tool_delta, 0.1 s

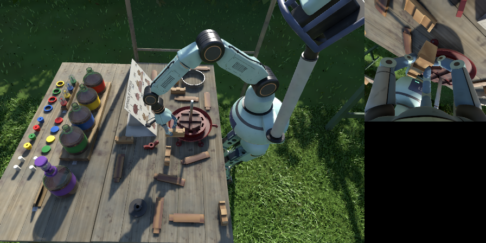R -36 1001 711, 36 92 -14, -2 15 99, 25, tips 0 -27 147, 12 12 143, -13 12 143. Base. Camera 1165, 2 79 61, 100 -3 0

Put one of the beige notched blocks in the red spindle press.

R500499500500500500485t500511496i499494499m502494498 B499468500
